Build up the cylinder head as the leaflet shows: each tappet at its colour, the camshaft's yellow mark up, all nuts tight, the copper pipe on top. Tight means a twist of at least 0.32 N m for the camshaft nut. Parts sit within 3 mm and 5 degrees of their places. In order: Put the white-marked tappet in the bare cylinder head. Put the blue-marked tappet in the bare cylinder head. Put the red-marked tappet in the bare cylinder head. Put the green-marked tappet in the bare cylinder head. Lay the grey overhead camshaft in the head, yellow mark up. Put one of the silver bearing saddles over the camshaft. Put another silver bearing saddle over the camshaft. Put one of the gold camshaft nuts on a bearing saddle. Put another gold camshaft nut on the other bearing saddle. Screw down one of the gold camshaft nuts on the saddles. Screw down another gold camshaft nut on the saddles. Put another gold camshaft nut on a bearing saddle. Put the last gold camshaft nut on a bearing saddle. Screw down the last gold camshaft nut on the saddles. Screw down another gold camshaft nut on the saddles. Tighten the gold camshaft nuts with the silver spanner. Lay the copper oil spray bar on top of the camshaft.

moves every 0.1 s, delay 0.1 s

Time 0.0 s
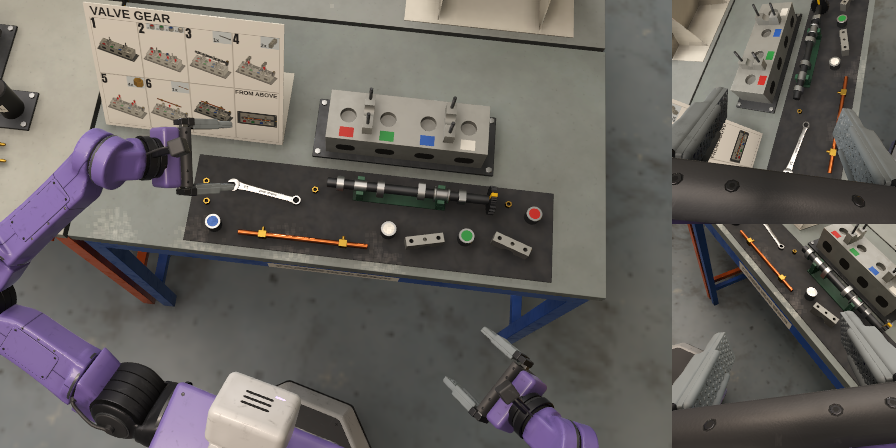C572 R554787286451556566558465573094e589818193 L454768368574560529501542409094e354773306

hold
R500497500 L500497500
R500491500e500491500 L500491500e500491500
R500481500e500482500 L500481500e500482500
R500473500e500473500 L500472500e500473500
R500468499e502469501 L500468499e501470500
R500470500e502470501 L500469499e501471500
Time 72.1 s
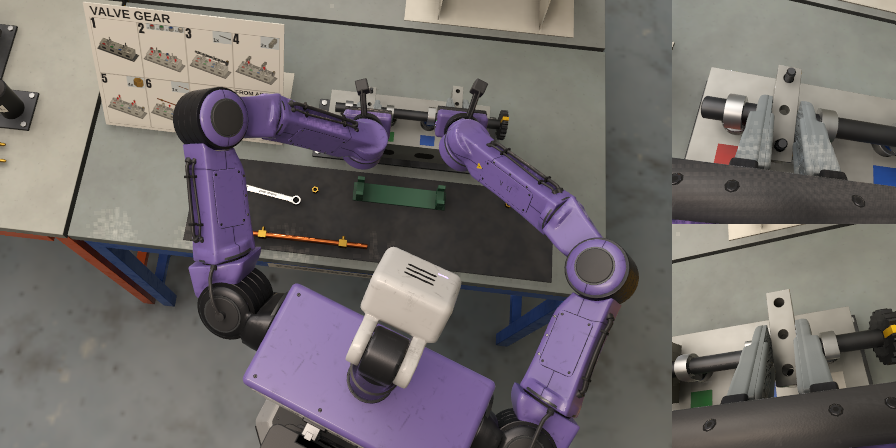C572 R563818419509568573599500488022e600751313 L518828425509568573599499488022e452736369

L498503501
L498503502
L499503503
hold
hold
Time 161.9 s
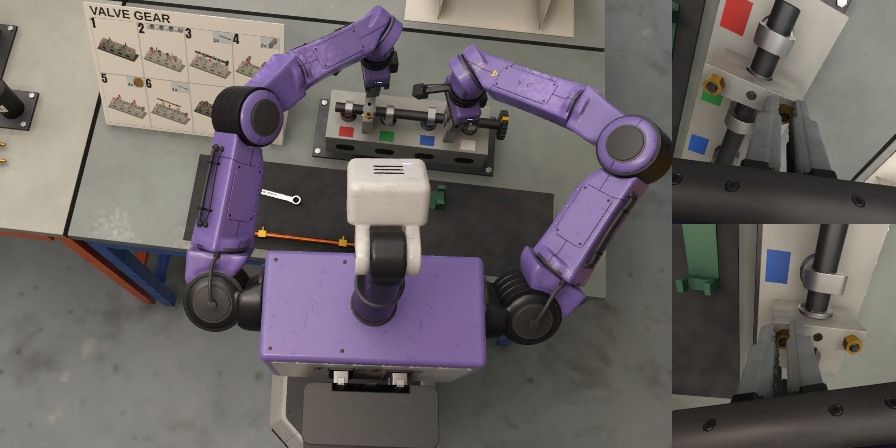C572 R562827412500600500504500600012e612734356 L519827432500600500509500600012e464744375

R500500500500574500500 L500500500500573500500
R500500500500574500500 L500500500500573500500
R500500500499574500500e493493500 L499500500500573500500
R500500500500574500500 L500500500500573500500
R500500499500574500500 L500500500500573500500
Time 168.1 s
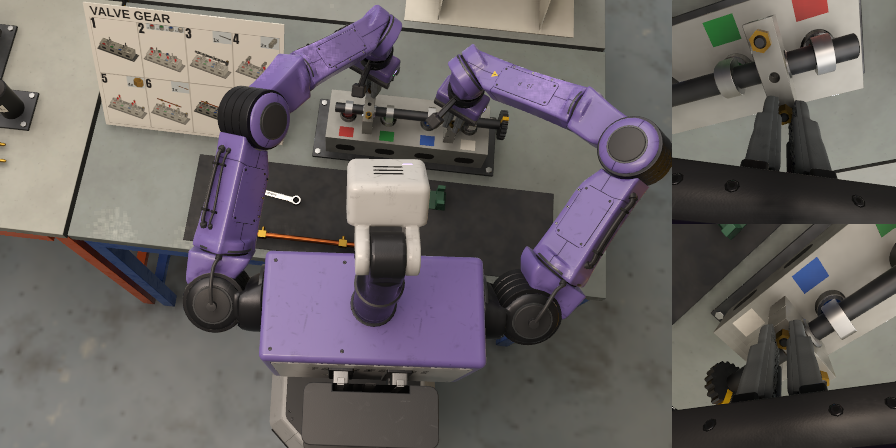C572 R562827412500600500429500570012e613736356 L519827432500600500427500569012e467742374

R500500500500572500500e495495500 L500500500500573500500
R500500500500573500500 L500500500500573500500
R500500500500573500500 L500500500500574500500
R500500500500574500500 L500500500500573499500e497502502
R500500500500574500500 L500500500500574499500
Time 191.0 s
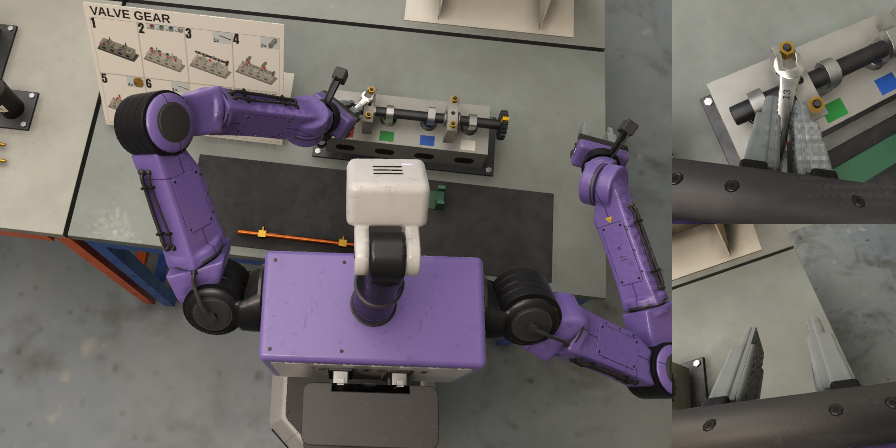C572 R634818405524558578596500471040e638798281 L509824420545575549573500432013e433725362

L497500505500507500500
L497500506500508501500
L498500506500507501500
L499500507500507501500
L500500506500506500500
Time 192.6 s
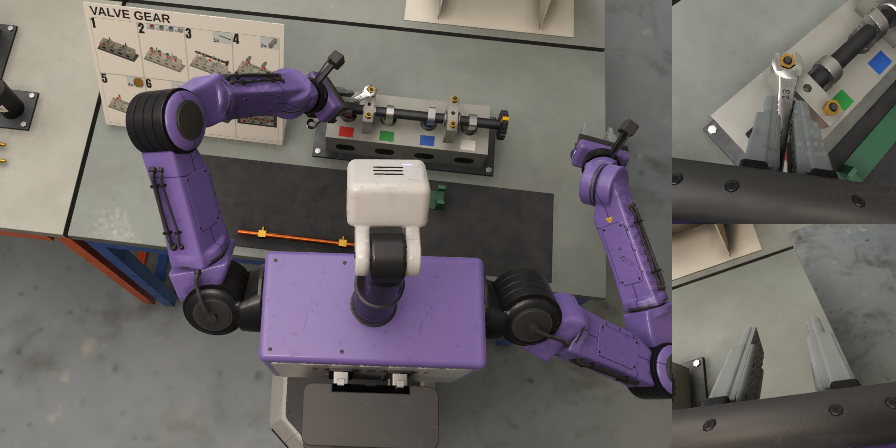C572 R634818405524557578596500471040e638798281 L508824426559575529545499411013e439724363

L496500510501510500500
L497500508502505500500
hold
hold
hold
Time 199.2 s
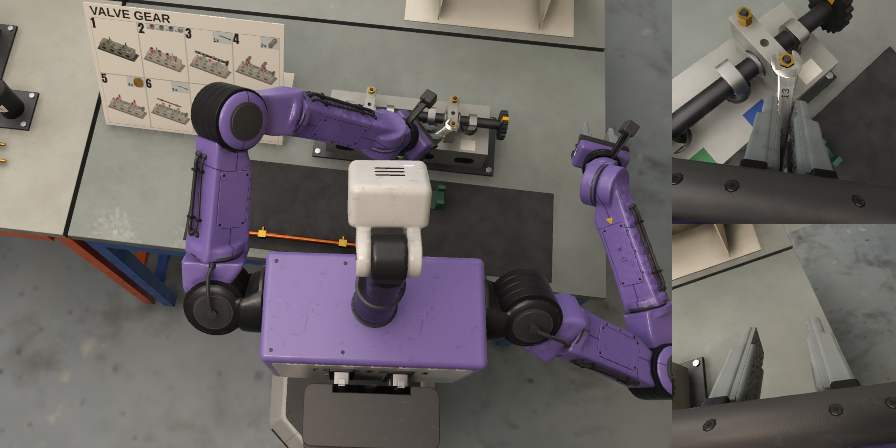C572 R634818405524557578596500471040e638798281 L552824405557575533551498414013e460728367

hold
L498500501501496501500
L499500497501493501500
L496498492
L492496487500496500500
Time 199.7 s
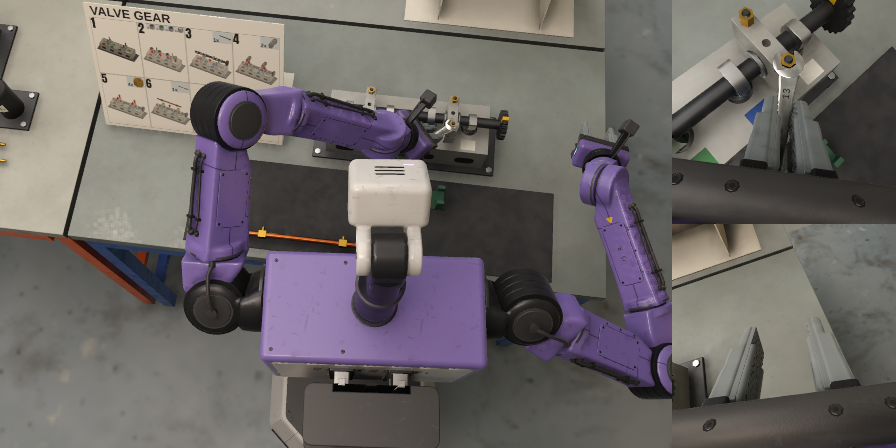C572 R634819405524558578596500471040e638798281 L551824403554575537557500418013e459729368

L489493485
L489491487
L493489493500498500500
L498488501500496500500
L507491515500491500500e517492493
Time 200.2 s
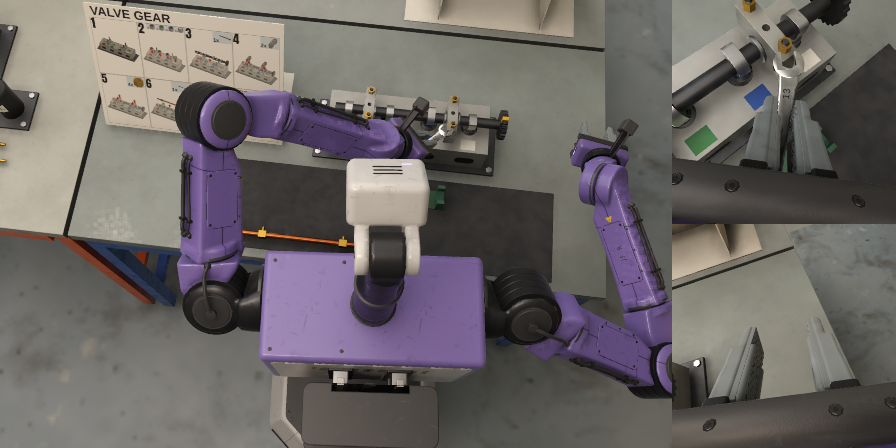C572 R634818405524558578596500471040e638798281 L548820400554575539559500420013e455726366

L514496529500486500500e528498496
L517501535500484501500e533505499
L515505533500485500500e529511503
L510509523500489500500
L505513513
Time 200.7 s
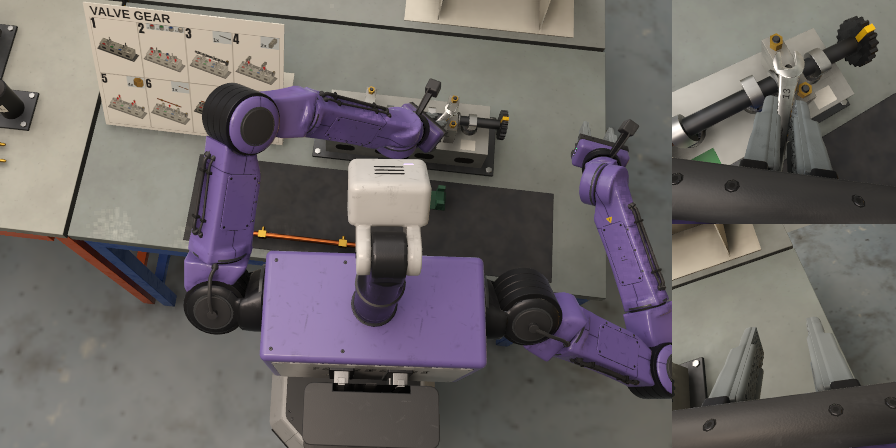C572 R634819405524558578596500471040e638798281 L554822413544575548574499433013e466727365

L501511505
hold
hold
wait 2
L500501500
L500502501
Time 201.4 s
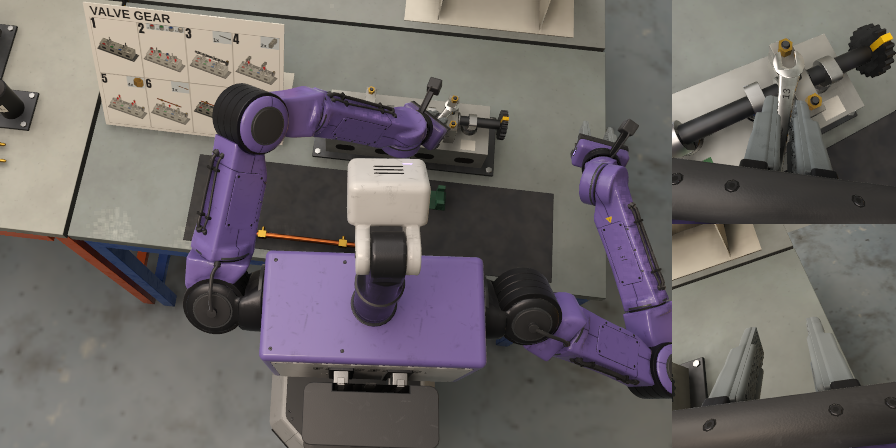C572 R634818405524558578596500471040e638798281 L554824413544575549575500434013e468730367

L501502502
L501501503500501500500
L500500504500503500500
L498500504500504500500
L497500505500506500500
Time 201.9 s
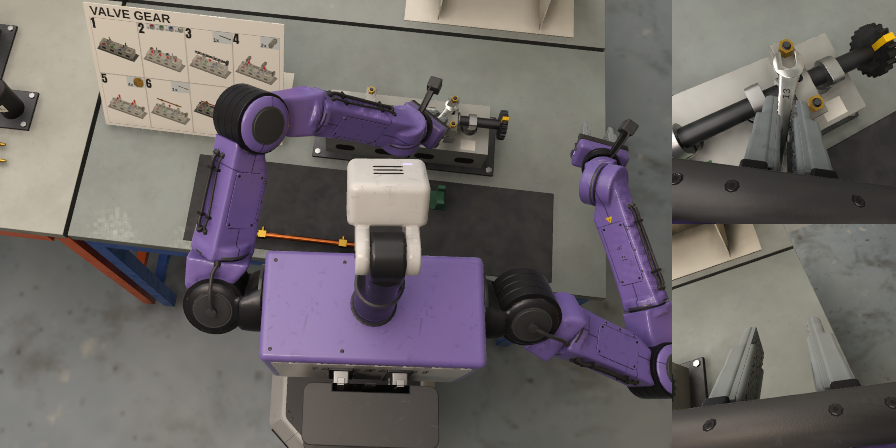C572 R634818405524558578596500471040e638798281 L554825414545575548573500432013e467731367

L497500506500507500500
L497500506500508500500
L498500506500507501500
L499499506501507501500
L500499506501506500500
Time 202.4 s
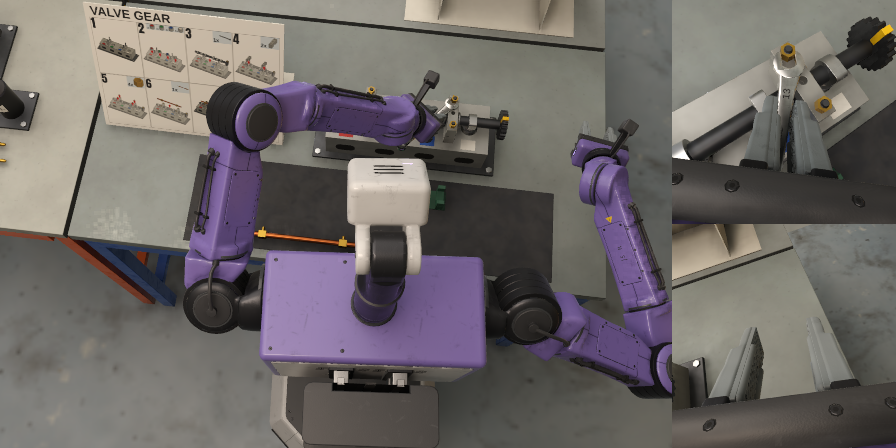C572 R634818405524558578596500471040e638798281 L553825417550576542565500424013e465731368

L502499506
L503500505
hold
hold
hold
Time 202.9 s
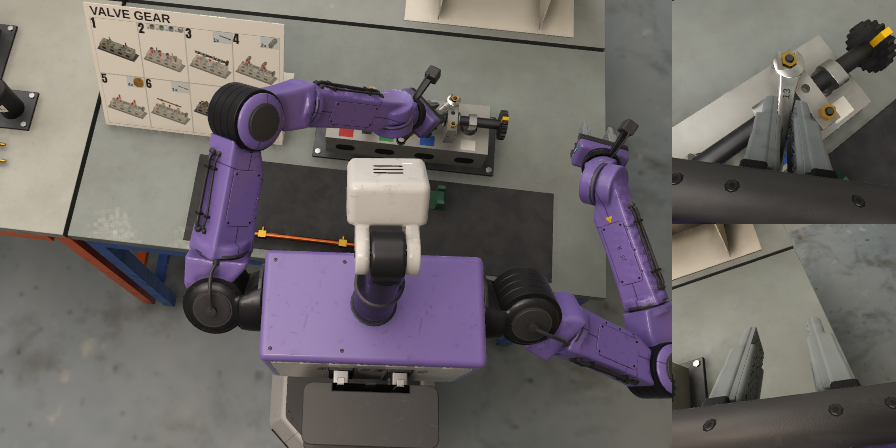C572 R634818405524558578596500471040e638798281 L554825419552575541562500422013e466732368

L498499502500506500500
L496499505500512500500
L495499508500516500500
L495500509500516500500
L494499511501517500500
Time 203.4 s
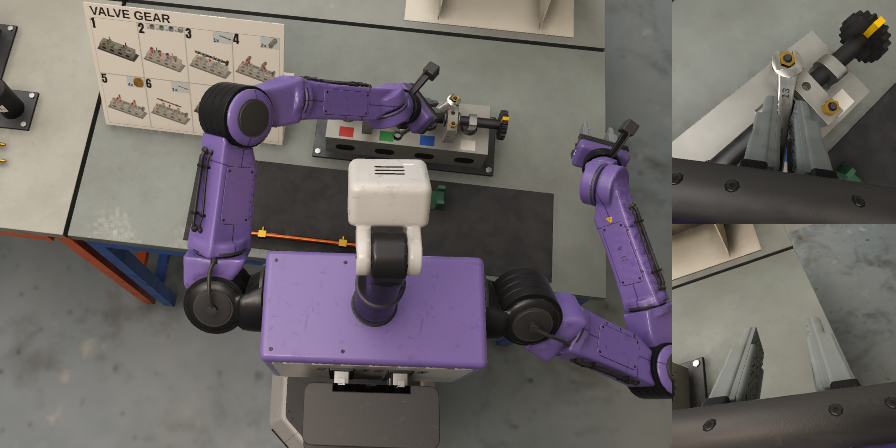C572 R634818405524558578596500471040e638798281 L553825420558576530547499412013e458737373

L494500512501516499500
L495500511501511499500
hold
hold
hold
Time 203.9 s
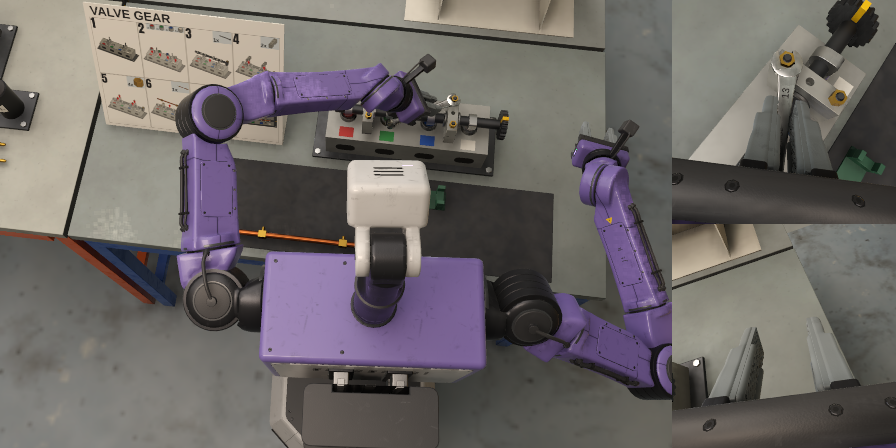C572 R634818405524557578596500471040e638798281 L552825422562575522535499406013e448750378

hold
L500499501501495501500
L500499497501492501500
L495498492
L489496488
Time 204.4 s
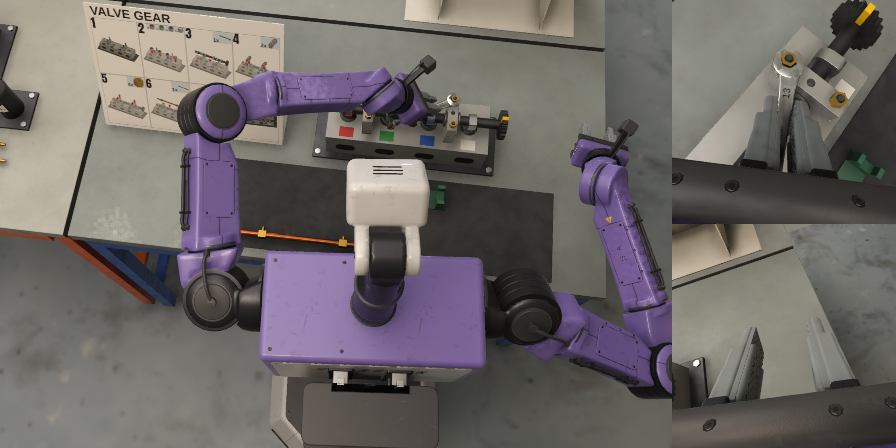C572 R634819405524558578596500471040e638798281 L552824421560575527541500409013e451744376

L486492486500499500500
L486488487
L487483490500498500500
L488479493500496500500e493475486
L482469494500488500500
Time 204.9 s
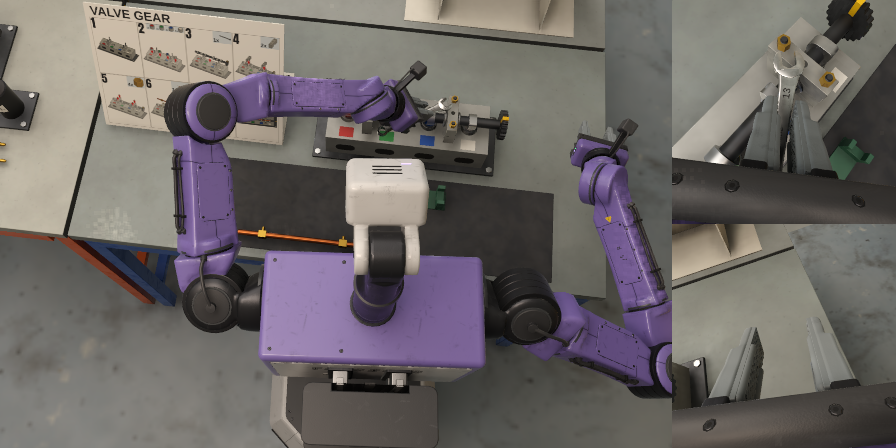C572 R634818405524558578596500471040e638798281 L545818416559575529544500410013e447735372

L475463493500481500500
L468470492500475500500
L465486492499474501500e520454458
L465500492499474501500e509474473
L464507494499473501500e494491489
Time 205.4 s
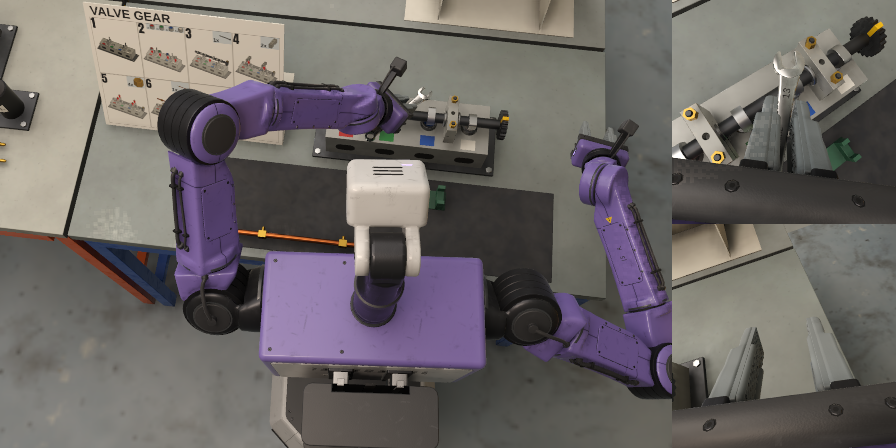C572 R634818405524557578596500471040e638798281 L532810413545576547572500431013e452714355

L454515492500466500500e490497496
L442523488500457500500e495499499
L433529483500450500500e504501501
L430532480500447500500e514503503
L429535479500446500500e520506507
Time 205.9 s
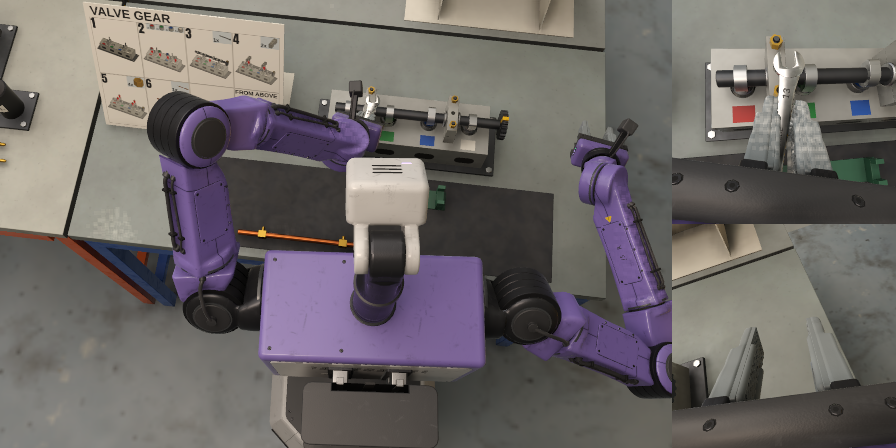C572 R634818405524557578596500471040e638798281 L507820407508576565599498489013e450714354

L428536479500446501500e521510511
L427536478499446501500e517514516
L427535476499447501500e511519519
L428535474499447501500e503522522
L431535473499448501500e496526524
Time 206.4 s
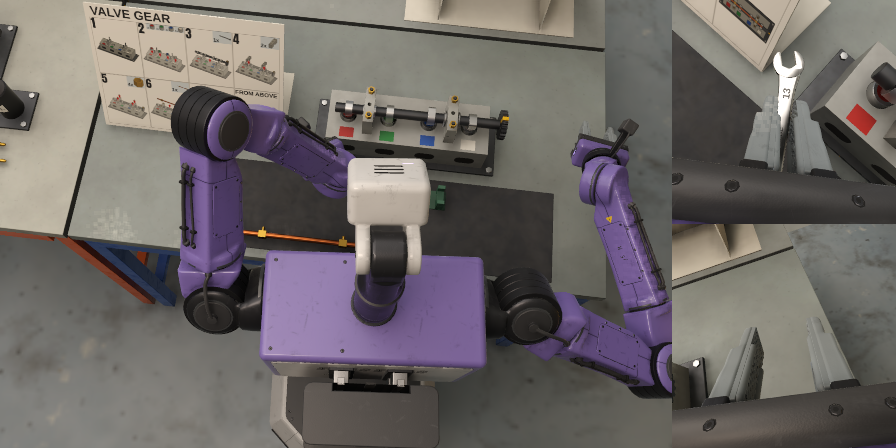C572 R634818405524558578596500471040e638798281 L479834399464576554582498557013e456720361

L440532475499453501500e490526522
L450528478499461500500e487525519
L461526482500469500500
L468525485500475500500
L476528489500481500500
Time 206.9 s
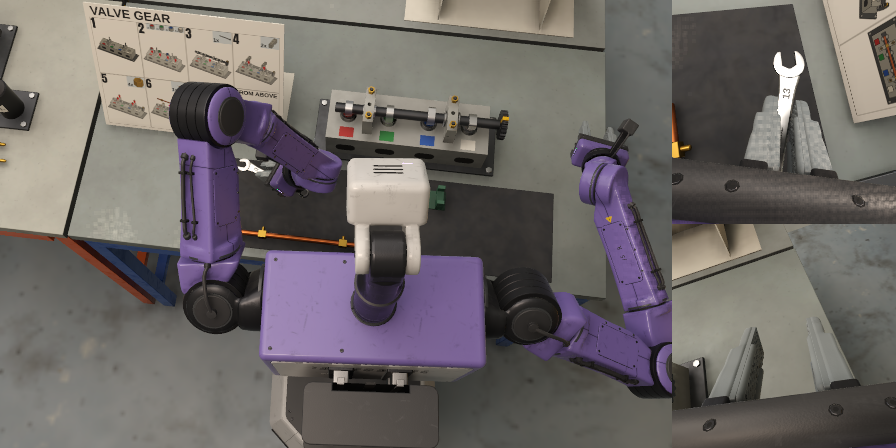C572 R634818405524558578596500471040e638798281 L456847390440576524536499593013e451730369

L483530492499486500500
L491531496499492500500
L496529498
L500521499
hold
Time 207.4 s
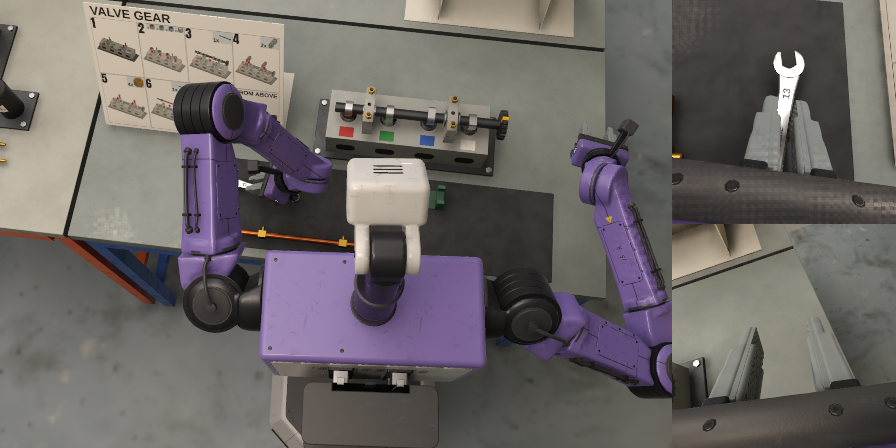C572 R634818405524558578596500471040e638798281 L453858389438576517526500596013e451741375

hold
hold
hold
L500499501501500501500
L500499502501500503500
L500501501
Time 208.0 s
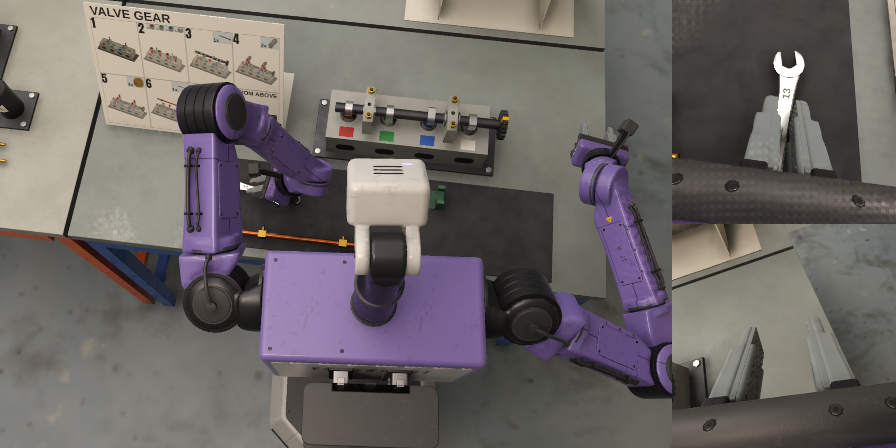C572 R634818405524558578596500471040e638798281 L453859389437576518527499596013e452742375

L500503500
L500505500
L500505500
L499504500
hold
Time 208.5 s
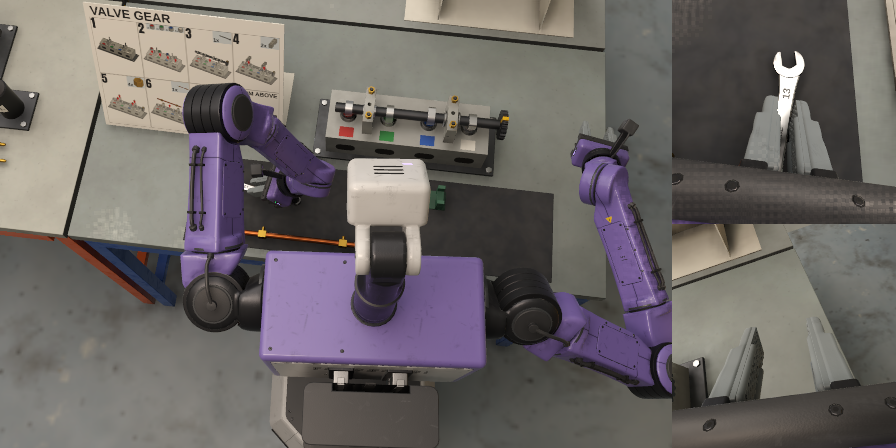C572 R634818405524558578596500471040e638798281 L453861389436575518527500596013e453743376

hold
R483506499497495498500 L500500500500501500510
R465513498494490496500 L500498500500501500509
R443520497491483494500 L504487499499501500500
R432525496489480493500 L511476497498502497500
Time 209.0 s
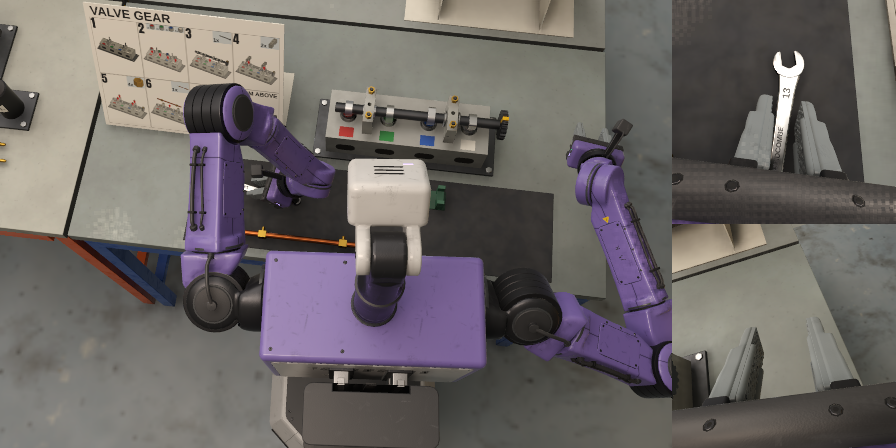C572 R627821405520560577597496477040e640796283 L453860389436575519527499596022e453743375

R424527495488478492500 L530473492493507490500e487473487
R422528494487477492500 L548478488488514481500e476475486
R425526493488478492500 L562481487484519474500e466482487
R430524492488479492497 L567480490484522469500e457488487
R431523489488480492497e490414592 L567472498488523466500
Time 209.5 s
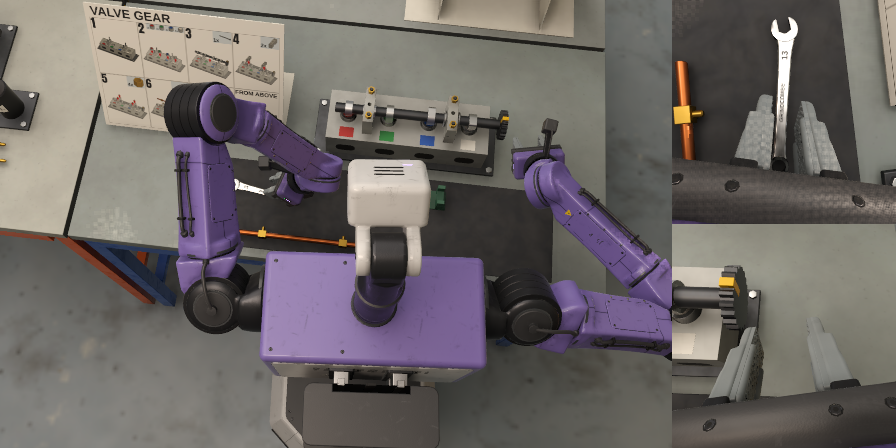C572 R596832403504571570598484511039e648774307 L470851385457589516543505590022e443733370

R427523486487479492500 L565464509492524463503
R422522483487478493500 L551455525500524463500
R420520481487478493500 L533449543508522465504
R420519479488478493500 L504451555516518472500
R421517477488479493500 L479457561521514480500
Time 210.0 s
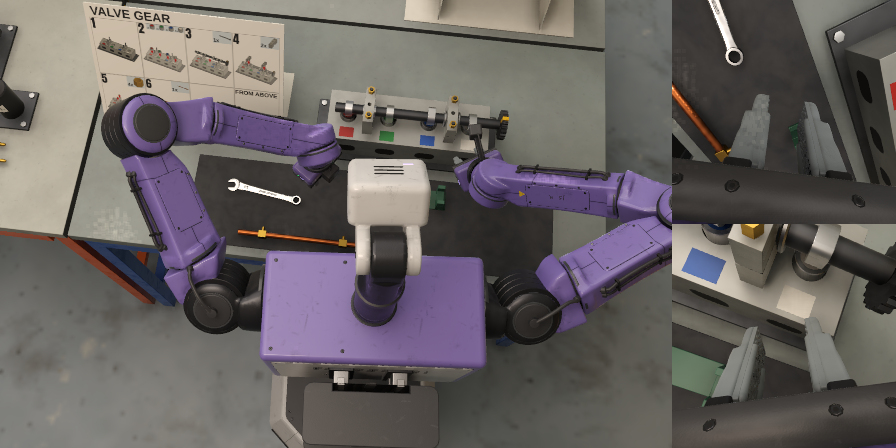C572 R561843396494584554586477546037e631750346 L492831396515597520570475567028e417734360

R422516475488479493500 L457468558523510489500
R423514473488479493500 L443476553524507497504
R424512471487478493500 L434483545523504503500
R424510469487478493497 L428488538521503508500e466513461
R425508466487478493500 L424491532520502512500e470514461
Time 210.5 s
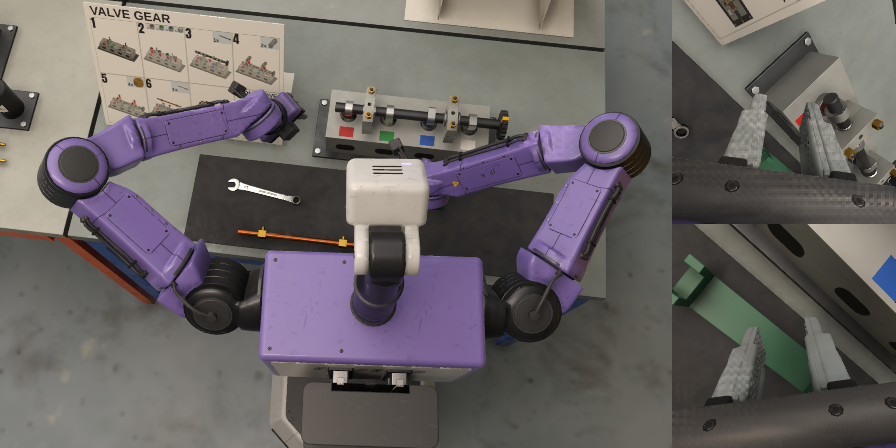C572 R529849385490593535564479574036e602748368 L470821418525584548574452546032e396741343

R426507464487477492500 L420492527519502515503e473515460
R428505461486476492500 L418493521518502519500e475520460
R429502460486476492500 L417493516516502521500e477523459
R438501463487479493500 L426494511513502521500
R450500469490483495500 L440495507511501519500e491508474
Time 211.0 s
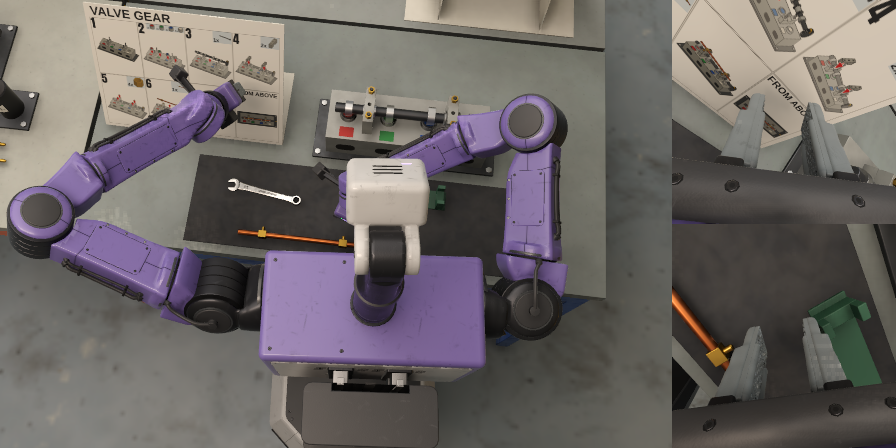C572 R498851370495599513533489594034e572752374 L436817427508573567587462531035e385749326

R461500476492486496500 L452495504509501518500e511464490
R467499479493487497497 L457495503507501517503e530432503
R472503482494489497500 L448493501507502521500e543421509
R476509484494491497500 L436492499508503526503e540440508
R483511489496494498500 L439499497508503525500e522470505
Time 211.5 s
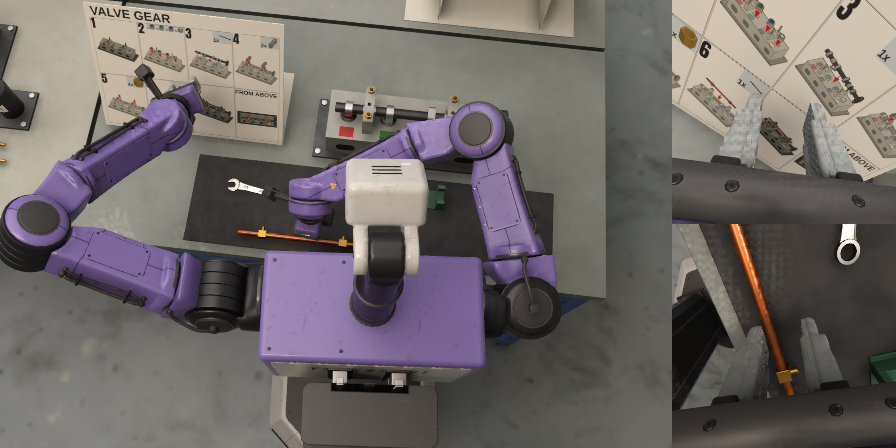C572 R485852361499600503516498599031e557757373 L417815429493565575595481525040e395728325

R490507494 L454510497506502518500e503498505
L476515499503501510500e492511504
Le493510503
hold
R501500500
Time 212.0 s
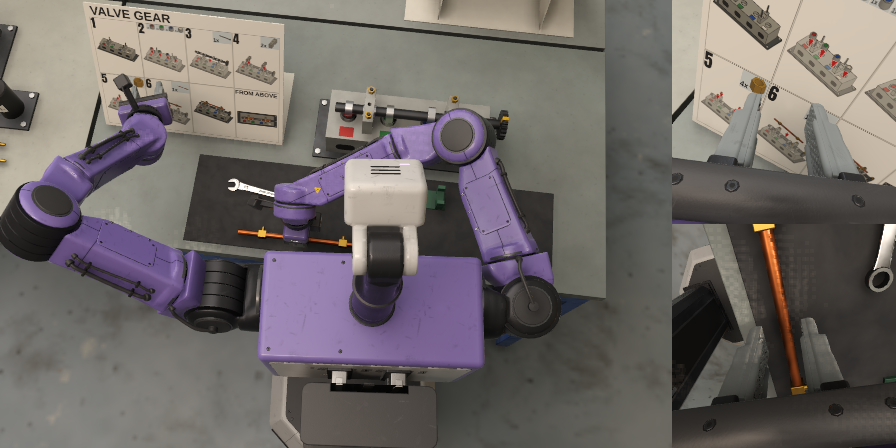C572 R481854359500600500512500599031e554759372 L401818429482557580598500522040e395729326

hold
hold
R500507500
R501517500 L500500500
R502524500
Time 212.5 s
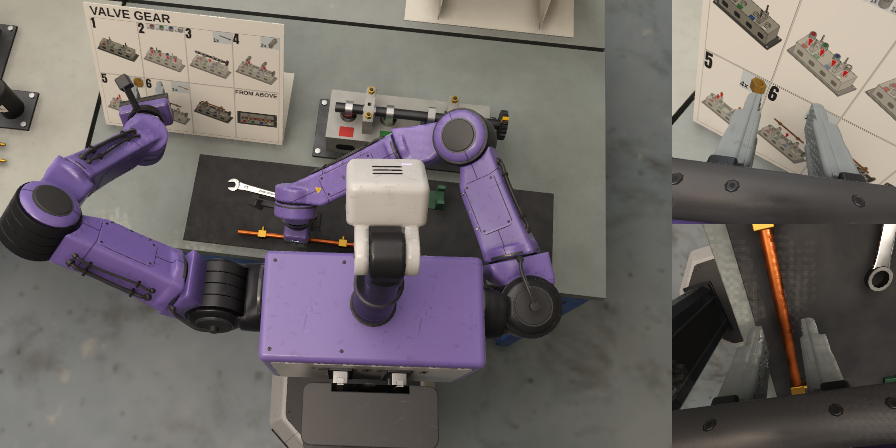C572 R481856359500600500512500599031e554761372 L401818428482557580598500522040e395729326

R501523499
R500516499
R500508500
hold
R501500500500500500489
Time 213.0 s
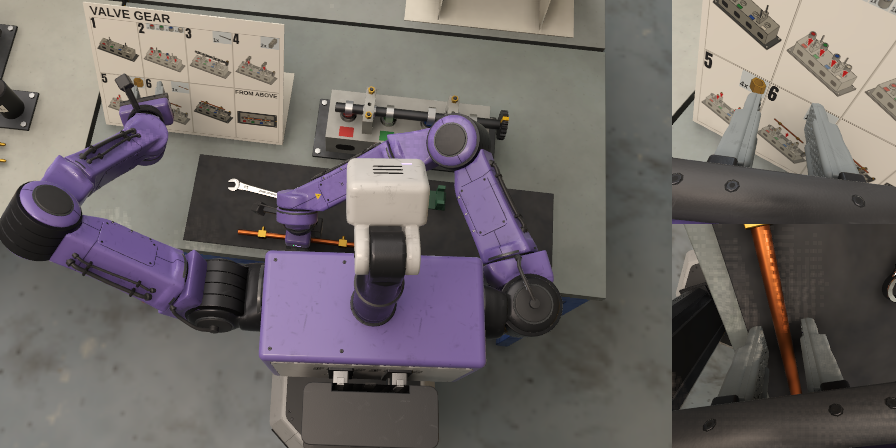C572 R481863359500600500512500599031e552765372 L401818428482557580598500522040e395729326

hold
R500500500
hold
R500501500
hold
R500500500500500500480
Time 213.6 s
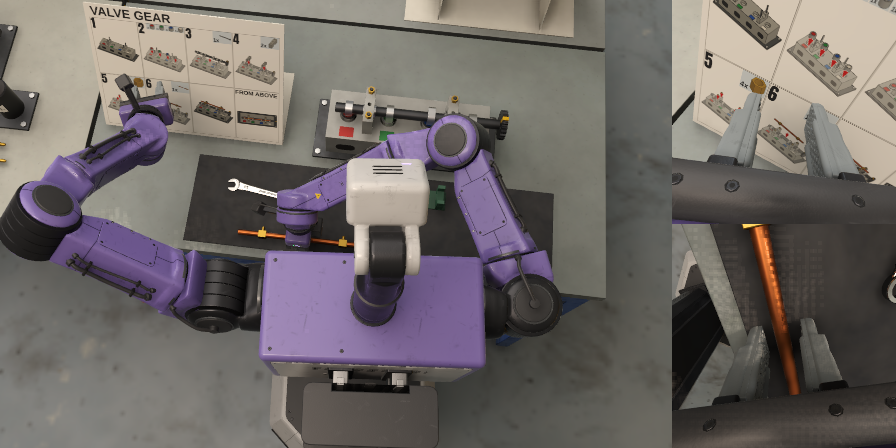C572 R482863359500600500512500599020e552765372 L402818428482557580598500522040e395729326

R500500500
hold
hold
R501486501501502502500
R504471505501505506500
R510458514502515515500
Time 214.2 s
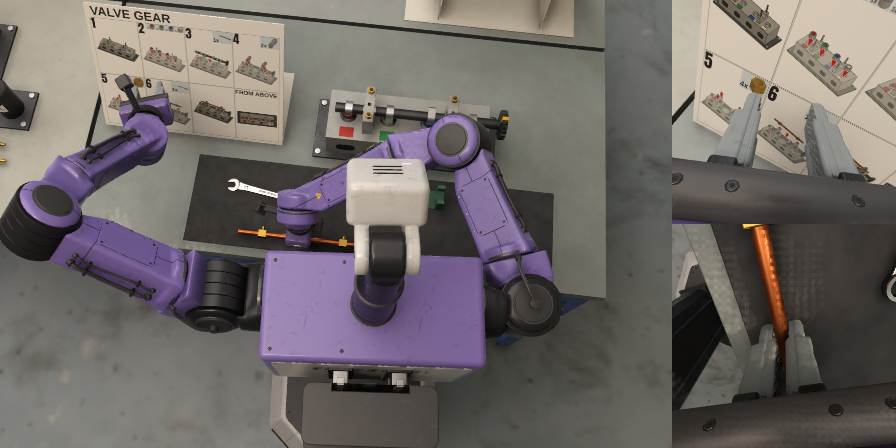C572 R482858360496600501515500599011e554762373 L401818429482557580598500522040e395729326

R517455523502524524500
R522459531503531531500
R524464534503534534500
R525469536503535535500
R525471536503535535500e586529484
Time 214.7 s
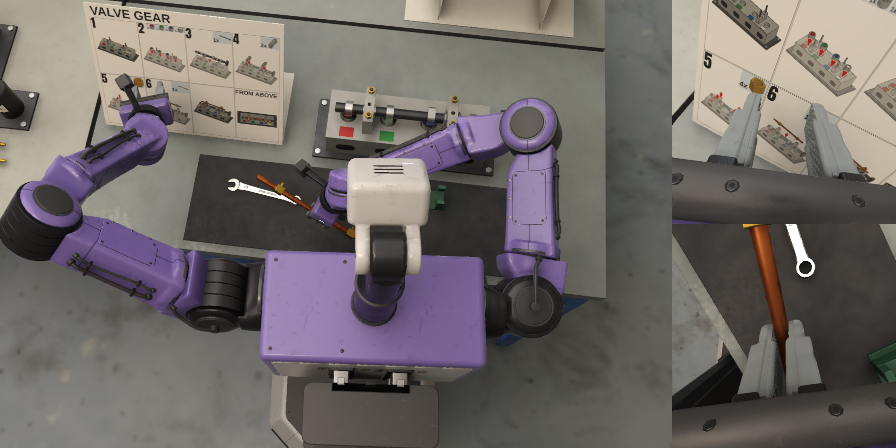C572 R490842372459590515553510584011e589759374 L402818429482557580598500522040e395729326

R526471536504535535500e581541477
R527471537504535535500
R529471538504536535500
R530472539504536535500
R532472539504536535500
